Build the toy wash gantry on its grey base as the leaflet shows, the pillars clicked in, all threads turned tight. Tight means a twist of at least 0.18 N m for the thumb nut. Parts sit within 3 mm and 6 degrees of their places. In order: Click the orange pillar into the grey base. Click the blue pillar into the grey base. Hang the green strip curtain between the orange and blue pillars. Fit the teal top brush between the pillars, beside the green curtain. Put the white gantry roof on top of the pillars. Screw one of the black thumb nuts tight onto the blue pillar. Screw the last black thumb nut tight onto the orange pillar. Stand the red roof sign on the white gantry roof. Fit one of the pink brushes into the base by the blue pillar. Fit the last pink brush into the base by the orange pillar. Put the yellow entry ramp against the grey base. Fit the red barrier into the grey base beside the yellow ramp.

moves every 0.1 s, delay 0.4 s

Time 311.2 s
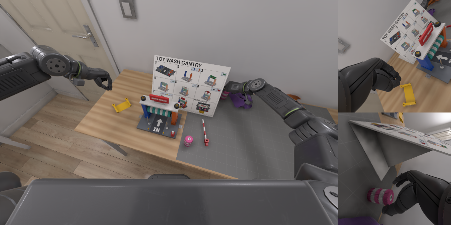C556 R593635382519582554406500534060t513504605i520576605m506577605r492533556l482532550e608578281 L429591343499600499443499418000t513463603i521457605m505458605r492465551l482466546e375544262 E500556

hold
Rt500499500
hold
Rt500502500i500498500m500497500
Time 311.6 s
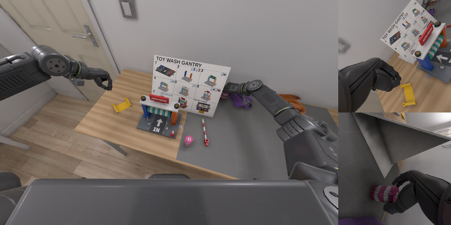C556 R594640385519582554406500533054t513507605i520573606m506574605r492534555l483533550e603581285 L429591343499600499443499418000t513463603i521457605m505458605r492465551l482466546e375544262 E500556

Rt500504500i500496500m500495500
Ri500496500
Rt500504500i500496500m500495500
Rt500504500i500495500m500495500
Rt500504500i500495500m500495500
Rt500504500i500495500m500495500
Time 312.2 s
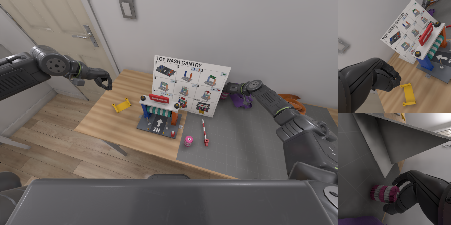C556 R594640385519582554406500534050t513508605i520571605m505570605r492534555l482533550e603581285 L429591343499600499443499418000t513463603i521457605m505458605r492465551l482466546e375544262 E500556

Rt500504500i500495500m500495500
Rt500504500i500495500m500495500
Rt500499500i500494500m500501500 Lm500501500
R500499499t500501500i500499500m500499500
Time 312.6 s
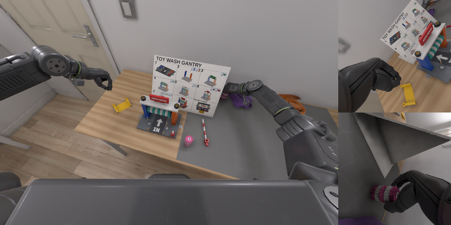C556 R594640385519582554406500534040t513512605i520565606m505564605r492534555l482533550e603581285 L429591343499600499443499418000t513463603i521457605m505458605r492465551l482466546e375544262 E500556

Rt500510499i500496499m500496499r500500499l500500499
Rt501519496i499493498m500492498r500500497l501500498
Rt501520496i499491498m500491498 Lm500502499
R500498499t502520496i499490498m499490497l501500498
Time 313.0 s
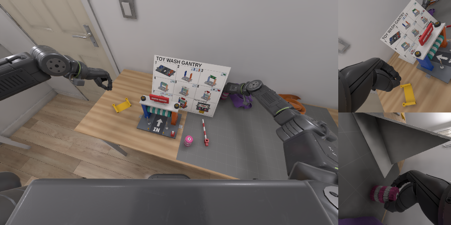C556 R594640385519582554406500534037t513512605i520560606m505562605r492534555l482533550e603581285 L429591343499600499443499418000t513463603i521457605m505458605r492465551l482466546e375544262 E500556

R500491499i499489498r500500498l501500498
R500483497r500500498
R502473489t502521495m500490497r500500498l500500498
R505467478500499500500i499489497r499500498l500500498
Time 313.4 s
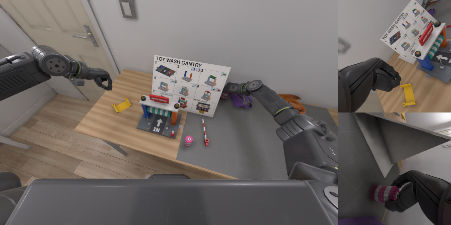C556 R594640385519582554406500534033t513515605i520561605m506561605r492534553l483533548e603581285 L429591343499600499443499418000t513463603i521457605m505458605r492465551l482466546e375544262 E500556

R509463464500497500500t502522495i499488497m500489497r499500498e536475465
R511463452500496500500r500500498l500500498
R512464443500496501500r500501498
R509466440499495501500
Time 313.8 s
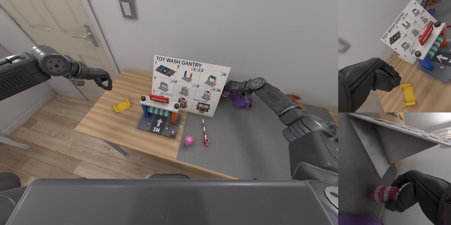C556 R595632382519582554406500534033t513515605i520560606m505560605r492534551l483533546e609577280 L429591343499600499443499418000t513463603i521457605m505458605r492465551l482466546e375544262 E500556

R499469439499494501500
R487473440499493500500
R472478444500493500500
R461482448500493501500t502523494m500490496r500501499l500501499
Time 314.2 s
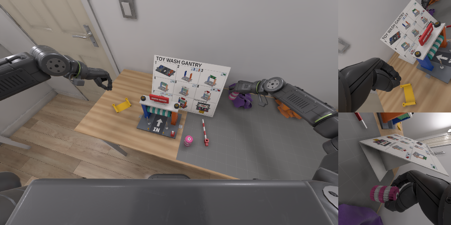C556 R599620365517582555404500529033t513515605i520560605m505560605r492535548l482533544e622567264 L429591343499600499443499418000t513463603i521457605m505458605r492465551l482466546e375544262 E500556

R451487453499492501500
R446490458499492501500
R442493462499491501500
R439495466500491501500 Lt501499499
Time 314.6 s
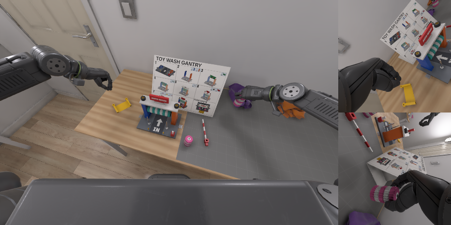C556 R594613348514582556403500523033t513515605i520560605m505560605r492535548l482533544e627558252 L429591343499600499443499418000t513463603i521457605m505458605r492465551l482466546e375544262 E500556

R438497469500491501500
R436498471500491501500
R435499473500491501500
R435499475500491500500
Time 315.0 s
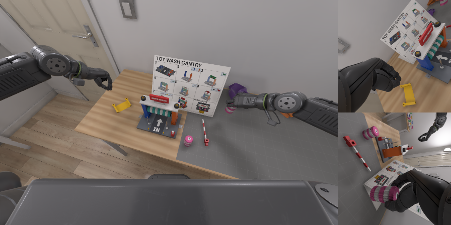C556 R576610334508582557401500514033t513515605i521560605m506560605r492536547l482534543e629552245 L429591343499600499443499418000t513463603i521457605m505458605r492465551l482466546e375544263 E500556

R435499478500492500500e488531534
R434499481500492500500
R433499485500492501500
R433499488500492501500
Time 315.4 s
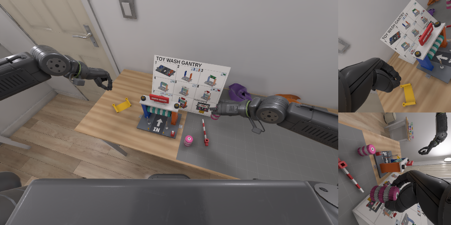C556 R551609323501582557400500503033t513515605i521560605m506560605r492536547l482534543e628558251 L429591343499600499443499418000t513463603i521457605m505458605r492465551l482466546e375544263 E500556

R432499492500492501500
R432498496500492500500
R432498502500493500500
R433498508500493500500
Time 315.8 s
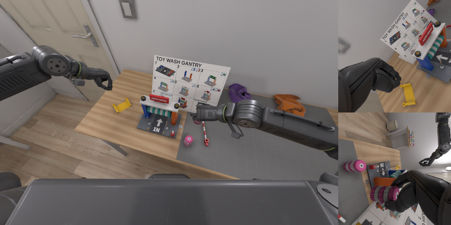C556 R531609318497582557400500495033t513515605i521560605m506560605r492536547l482534543e623568261 L429591343499600499443499418000t513463603i521457605m505458605r492465551l482466546e375544263 E500556

R434498514500494501500
R435498518500494501500
R436499521501494501500 Lt501498499
R438500522501495500500
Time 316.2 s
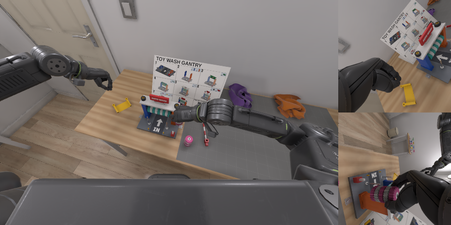C556 R505609318492582556401500485033t513515605i521560605m506560605r492536547l482534543e602585283 L429591343499600499443499418000t513463603i521457605m505458605r492465551l482466546e375544262 E500556

R443502522501496500500
R451505519 Lt501498500
R468510512500498501500
R484514506
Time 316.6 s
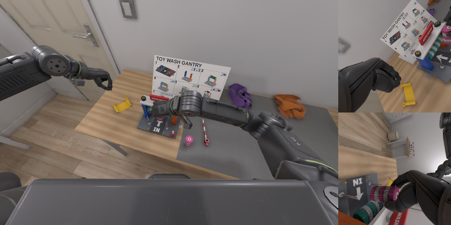C556 R485609323488582555402500479033t513515605i521560605m506560605r492536547l482534543e586589293 L429591343499600499443499418000t513463603i521457605m505458605r492465551l482466546e375544262 E500556

R496513502
hold
hold
hold
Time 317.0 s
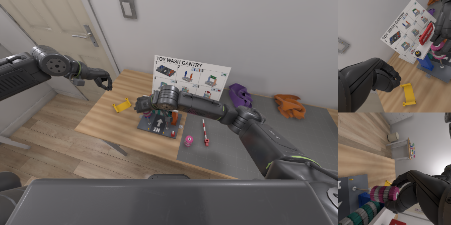C556 R470611329487582555403500476033t513515605i521560605m506560605r492536547l482534543e569589300 L430591343499600499443499418000t513463603i521457605m505458605r492465551l482466546e376544262 E500556

hold
hold
hold
Rt503522495i498488497l500501500
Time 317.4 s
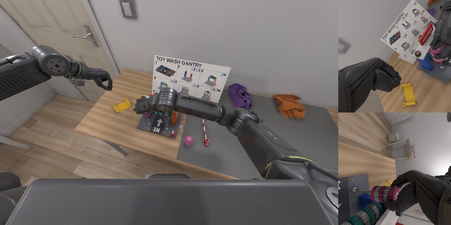C556 R469614330486582555403500476033t513515605i521560605m506560605r492536547l482534543e568591299 L429591343499600499443499418000t513463603i521457605m505458605r492465551l482466546e375544262 E500556

R502499499
R503499499
hold
hold
R501499499
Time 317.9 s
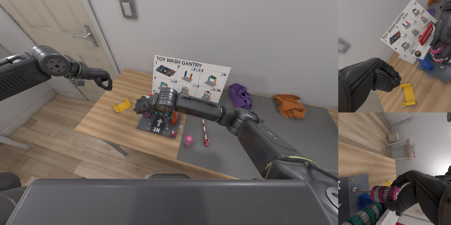C556 R469614330486582555403500476033t514515605i520560605m506560605r492536547l482534543e568591299 L429591343499600499443499418000t513463603i521457605m505458605r492465551l482466546e375544262 E500556

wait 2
R500500499
R500501498498499499500
R500503498497499498500
R500504498
R500506498499500498500t500523494
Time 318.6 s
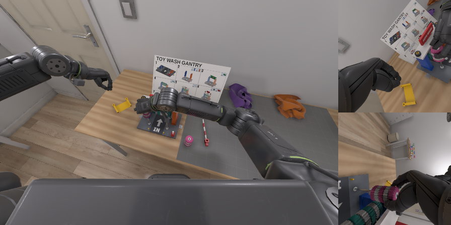C556 R469614330486582555403500476033t514514605i520560605m506560605r492536547l482535543e569591299 L429591343499600499443499418000t513463603i521457605m505458605r492465551l482466546e376544262 E500556

R500506498499500499500
R501506498
R501506499
R501506499
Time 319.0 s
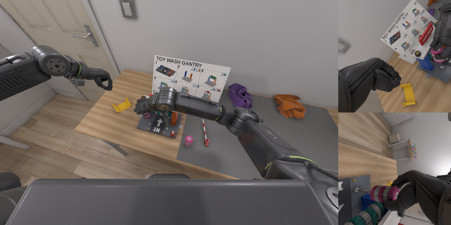C556 R469615329487584553403501475033t514514605i520560605m506560605r492536547l482535543e568591299 L429591343499600499443499418000t513463603i521457605m505458605r492465551l482466546e376544262 E500556

R501506499
R501504499
hold
hold
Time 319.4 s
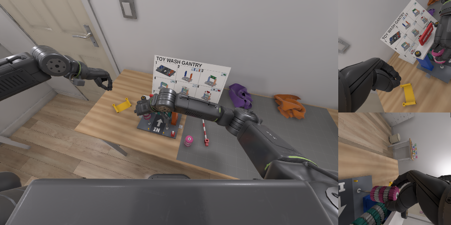C556 R469618329488584552403501475033t513515605i520560605m506560605r492536547l482535543e568591299 L429591343499600499443499418000t513463603i521457605m505458605r492465551l482466546e376544262 E500556

R501500499
hold
hold
R501502499
R501506499
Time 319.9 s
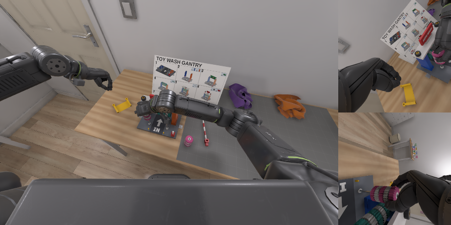C556 R469619329488584552403501475033t513515605i520560605m506560605r492536547l482535543e568592299 L429591343499600499443499418000t513463603i521457605m505458605r492465551l482466546e376544262 E500556

R501513499
R501518499
R501524499
R502528499501500500500
R501528499
R501525499
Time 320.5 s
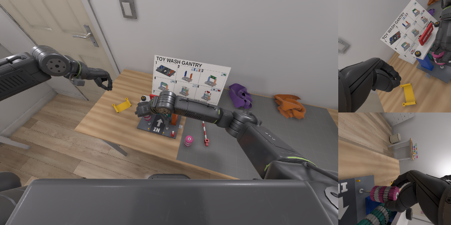C556 R469621329488585552403501475033t513515605i520560605m506560605r492536547l482535543e568593298 L429591343499600499443499418000t513463603i521457605m505458605r492465551l482466546e376544262 E500556

R501519499
R501513499
R501508499
hold
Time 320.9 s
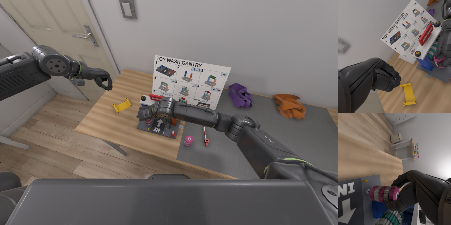C556 R469630329488584552403501475033t513515605i520560605m506560605r492536547l482535543e568596295 L429591343499600499443499418000t513463603i521457605m505458605r492465551l482466546e375544262 E500556

hold
Rt502522495i498488497
hold
hold
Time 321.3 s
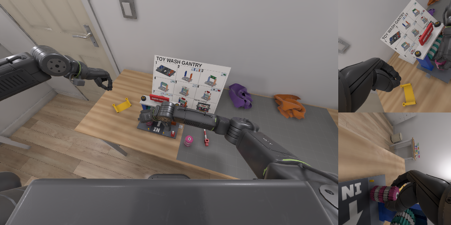C556 R469636329488584553403501475033t513515605i520560605m506560605r492536547l482535543e568598294 L429591343499600499443499418000t513463603i521457605m505458605r492465551l482466546e376544262 E500556

Rt501512498i499494499m500495499
Rt500501500i501500500m500499500
Rt500499500i501501500m500501500
Rt500499500i500502500m500502500
Rt500499500i500502500m500502500
Rt500498500i500503500m500503500
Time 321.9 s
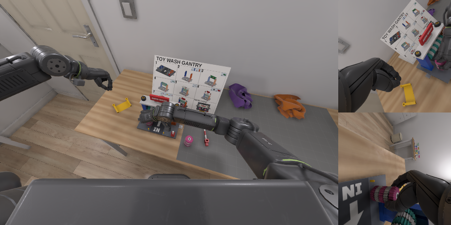C556 R469636329488584553403501475033t513514605i519560605m505560605r492536547l482535543e568598294 L429591343499600499443499418000t513463603i521457605m505458605r492465551l482466546e376544262 E500556

Rt500493500i500509500m500508500r500500501l500500501
Rt500494500m500509500r500498505l500498505 Li499502500
Rt500496500l500499503
Rt500499500r500499503
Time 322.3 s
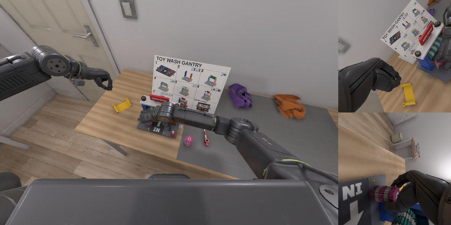C556 R469636329488584553403502475038t513512605i520563606m505562605r492536547l482535543e568598293 L429591343499600499443499418000t513463603i521457605m505458605r492465551l482466546e376544262 E500556

Rr500500502l501499502
Rt500501500r500500502l501499503
R501499499
Rr500500502
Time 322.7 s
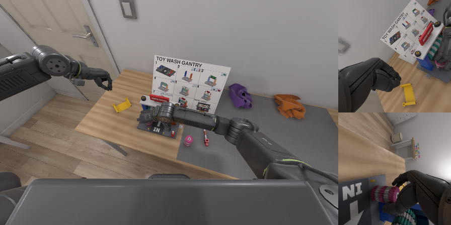C556 R469636329488584553403502475052t513506605i520571606m506571605r492534552l481534546e568599294 L429591343499600499443499418000t514463603i520457606m505458605r492465551l482466546e376544262 E500556

R502495497r500500502l500500501
R502489493
R506478489499501500500
R512466486498504501500
R523454489497508502500
R534447496495512502500
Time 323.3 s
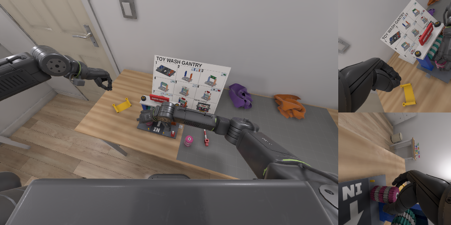C556 R469636329488584553403502475052t513507605i520571606m506571605r492534555l482533549e568598293 L429591343499600499443499418000t514463603i520457606m505458605r492465551l482466546e376544262 E500556

R543444504493515503500
R547444509491518503500
R549445511490521504500e532474503
R550449512489522504500e534467504
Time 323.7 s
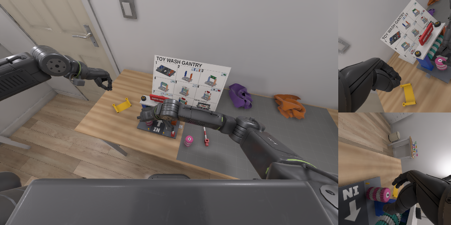C556 R476621325490586551402499482052t513507605i520571606m506572605r492534555l482533550e574595294 L430591343499600499443499418000t514463603i520457606m505458605r492465551l482466546e376544262 E500556

R553454513488524504500e541456503
R556459513488525505500e544454497
R560467513488525505500
R563475513488525505500
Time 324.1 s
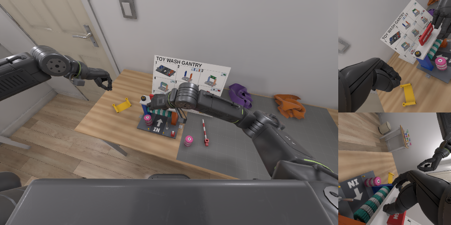C556 R492603329497591542400494505052t513507605i520571606m506572605r492534555l482533550e585587295 L429591343499600499443499418000t514463603i520457606m505458605r492465551l482466546e375544262 E500556

R566485513488525505500e543473472
R568492513488525504500e542474468
R570496513488525504500e538477465
R570499513489524504500e532484464
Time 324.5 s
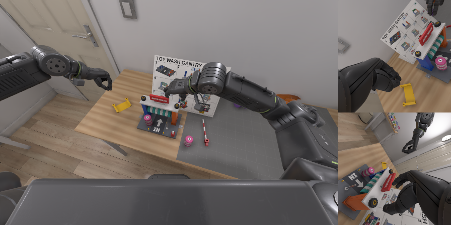C556 R509592333502595531405492531052t513507605i520571606m506572605r492534555l482533550e596576294 L429591343499600499443499418000t514463603i520457606m505458605r492465551l482466546e375544262 E500556

R571500513489522504500e528486464
R573502514490521504500e525487464
R571502513492518503500e521486467
R566502511493515502500
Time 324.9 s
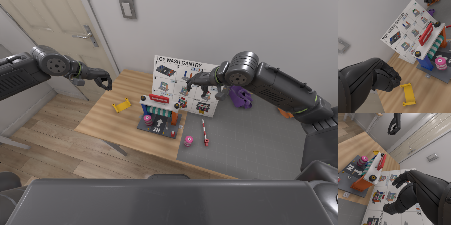C556 R531590337503599516419493558052t513507605i520571606m506572605r492534555l482533550e611568284 L429591343499600499443499418000t514463603i520457606m505458605r492465551l482466546e375544262 E500556

R555501509495511501500
R541500507497507501500
R526500504
R513500502
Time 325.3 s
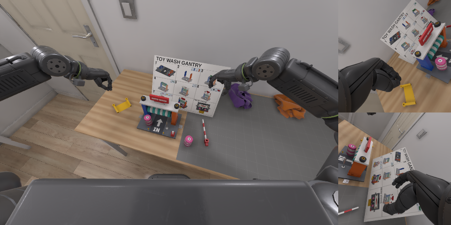C556 R556591342501600504436498576052t513507605i520571606m506572605r492534555l482533550e620563271 L429591343499600499443499418000t514463603i520457606m505458605r492465551l482466546e375544262 E500556

R505500500
hold
hold
hold
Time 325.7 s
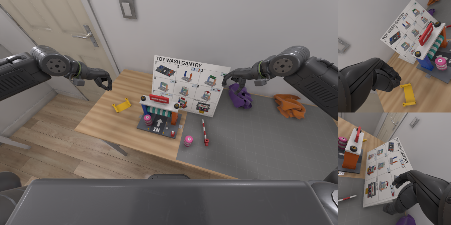C556 R569591345500600500442500581052t513507605i520571606m506572605r492534555l482533550e623560265 L429591343499600499443499418000t514463603i520457606m505458605r492465551l482466546e375544262 E500556

hold
R499500499
R498500499
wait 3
R500499498 L501500499
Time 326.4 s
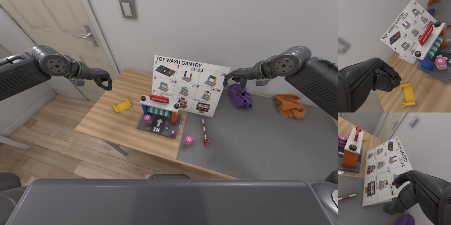C556 R570591345500600500442500581052t513507605i520571606m506572605r492534555l482533550e623560265 L429591343499600499443499418000t514463603i520457606m505458605r492465551l482466546e375544262 E500556

L511504498501506502500
R500499499500501500500 L535516494503519506500
L569533484506539510500
L601549468510557512500e530505556
R501500499 L619556449513569509500e540509564
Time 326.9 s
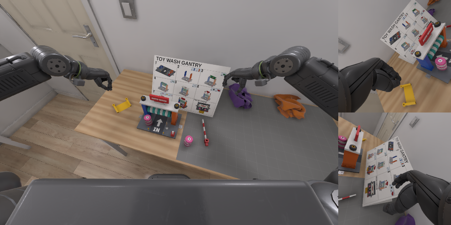C556 R569591345500600500442500581052t513507605i520571606m506572605r492534555l482533550e623560265 L429591343499600499443499418000t514463603i520457606m505458605r492465551l482466546e375544262 E500556

L618553432513571504500e545516562
L599542426511562499500e542517550
L568527439507544496500
L535513463504525496500
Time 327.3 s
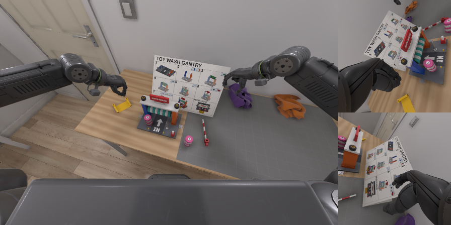C556 R569591345500600500443500582052t513507605i520571606m506572605r492534555l482533550e624560265 L448601340490599507417496444000t514463603i520457606m505458605r492465551l482466546e380545273 E500556

L513504484
hold
L500500498
hold
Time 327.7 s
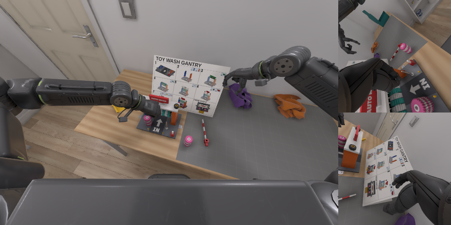C556 R569591344500600500443500582052t513507605i520571606m506572605r492534555l482533550e623560264 L483616319499597525401495513000t514463603i520457606m505458605r492465551l482466546e393549291 E500556

Lt501497499
L502501498501501500500
L513508493504509499500
L534521483509522496500
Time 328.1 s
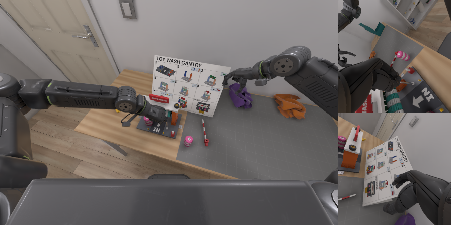C556 R569591344500600500443500582052t513507605i520571606m506572605r492534555l482533550e623560264 L487617315503596526402497522000t514463603i520457606m505458605r492465551l482466546e395550293 E500556

L557533469514537491500
L573537456518545487500e554542529
L574531449519543484500
L557520456515532485500
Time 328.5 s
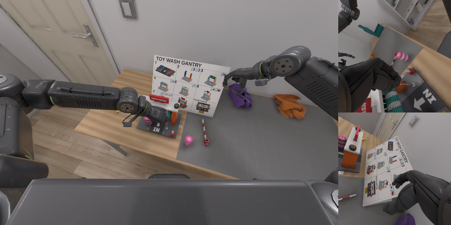C556 R569591345500600500443500582052t513507605i520571606m506572605r492534555l482533550e623560265 L490619314505596529404497527000t514463603i520457606m505458605r492465551l482466546e396551294 E500556

L532509472509519490500
L512503487
hold
hold
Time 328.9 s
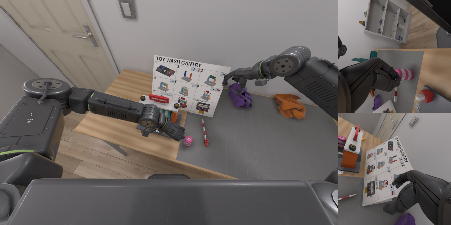C556 R569591344500600500443500582052t513507605i520571606m506572605r492534555l482533550e623560264 L514630301534586537427499569000t514463603i520457606m505458605r492465551l482466546e412563303 E500556

hold
hold
Lt501500500i500500499m500499500
L500501499t500512502i502489501m501488502r500500502l500500501
